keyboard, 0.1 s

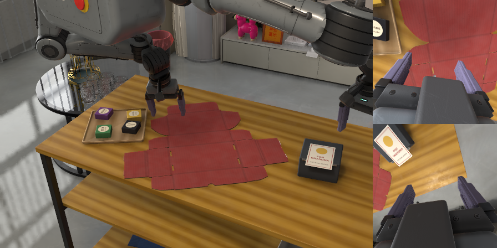R 415 671 964, 0 100 0, 72 0 -69, 94. L -97 813 1338, 12 98 14, 98 -9 -20, 94. Base. Camera 933, -2 54 84, 100 4 0

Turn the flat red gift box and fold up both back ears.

L> a18 f6 s6 k2 q2 j1
